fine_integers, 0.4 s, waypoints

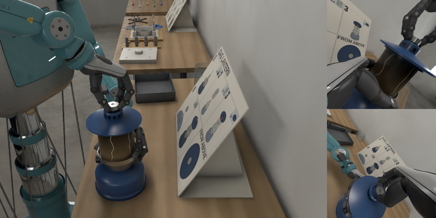R 463 -116 246, 0 0 -100, 64 77 0, 15, tips 6 33 123, 25 62 125, 6 64 124. L 463 -118 107, 1 -97 -26, -100 -1 0, 94, tips 16 9 123, 23 -104 123, 4 -96 126. Base. Camera 858 -667 608, -37 79 -49, 91 42 -2
46317,-11642,24567,-10677,-29525,-14,1496,633,3279,12252,2549,6181,12469,553,6369,12434,46313,-11792,10686,14053,-13912,10790,9407,1591,896,12319,2280,-10388,12348,375,-9634,12552,0,0,0

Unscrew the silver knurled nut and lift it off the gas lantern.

46325,-11653,24593,-3428,-31214,-9,126,1748,5756,11373,2156,4874,12032,550,5099,11981,46317,-11824,10655,14027,-13955,10770,7907,1331,-377,12503,1884,-7893,12646,571,-9281,12559,7,11,-2
